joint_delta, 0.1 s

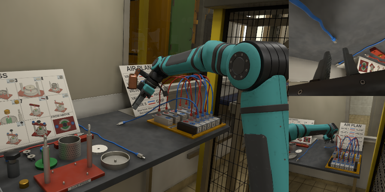R joints 30 13 88 33 71 -85, 779 -286 103, 40 37 -84, -71 71 -2, 25. Base. Camera 70 540 402, 60 -76 -22, -78 -63 4

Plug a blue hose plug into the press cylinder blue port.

R477536472486518483500 B500500500
